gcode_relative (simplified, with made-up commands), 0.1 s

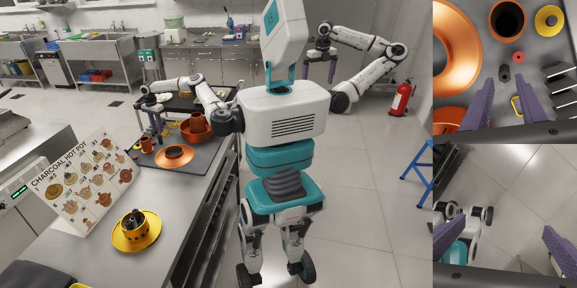R 300 -310 329, 0 0 -100, 0 -100 0, 128. L 520 532 103, 0 0 -100, 68 73 0, 36. Base. Camera -816 411 859, 81 -13 -57, -21 -97 -8

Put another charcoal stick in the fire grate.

T2 G91 G1 X-0.1 Y0.4 Z-6.3 A0.0 B0.0 C-0.3 S35.5
